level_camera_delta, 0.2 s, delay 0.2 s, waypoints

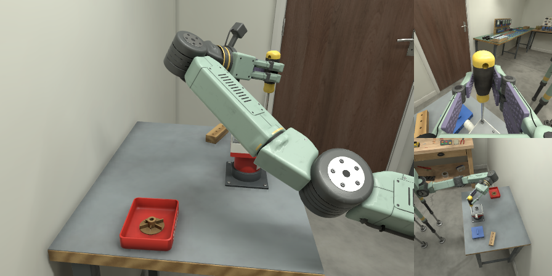R 157 193 798, 79 24 56, 58 0 -81, 32. Base. Camera 473, 2 43 90, 100 -4 0

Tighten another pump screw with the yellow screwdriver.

R495483498499489500468 B500501500
